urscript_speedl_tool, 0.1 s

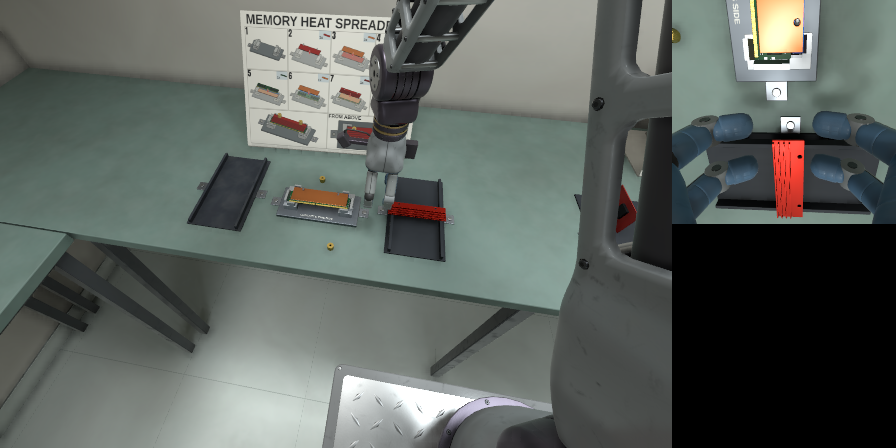R 89 485 430, -2 100 -6, 17 6 98, 41, tips 18 -29 130, 18 28 130, -18 28 130, -18 -28 130. Camera 546, 0 81 59, 100 0 0

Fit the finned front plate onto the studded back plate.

speedl(in_tool([-0.207, 0.005, 0.030, 0.09, 0.01, -0.04]), a=5)
rq_move(173)
set_thumb([0.000, 0.000, 0.000])
set_index([0.000, 0.000, 0.000])
set_middle([0.000, 0.000, 0.000])
set_ring([0.000, 0.000, 0.000])
